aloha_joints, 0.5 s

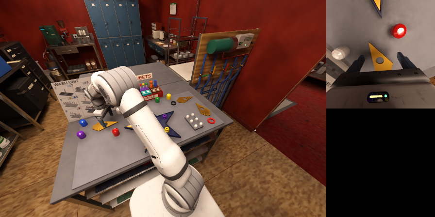R joints -23 37 86 0 57 143, 612 235 965, 0 -1 -100, -86 50 0, 98. Torso joints 492. Base. Camera -2 114 1529, 66 -32 -68, -44 -90 0
[-0.404, 0.645, 1.504, -0.005, 0.997, 2.504, 0.89, 0.492, 0.000, 0.000, 0.000]

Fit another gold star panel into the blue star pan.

[-0.471, 0.809, 1.306, 0.005, 1.024, 2.516, 0.89, 0.492, 0.000, 0.000, 0.000]
